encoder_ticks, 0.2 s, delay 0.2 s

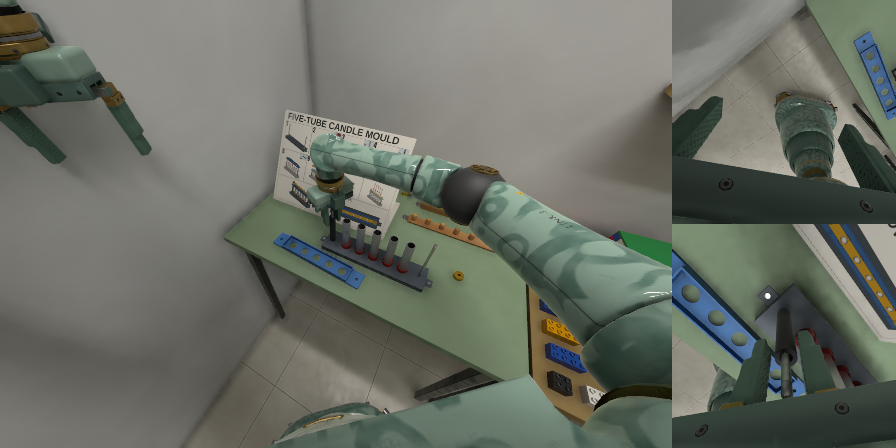R joints 81 13 -82 61 108 -106 60, 577 -97 912, -1 -2 -100, 35 -93 2, 27. L joints 123 41 -97 80 155 -131 87, 523 272 1201, 0 1 -100, 0 -100 -1, 110. Torso joints 343. Base. Camera 142 -16 1378, 66 -14 -74, -21 -98 0
2972,2197,1118,2742,3275,837,2734,27,3449,2518,943,2955,3814,558,3038,110,343,0,0,2048

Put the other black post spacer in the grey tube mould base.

2987,2198,1119,2753,3296,817,2753,32,3449,2518,943,2956,3814,558,3038,110,343,0,0,2048
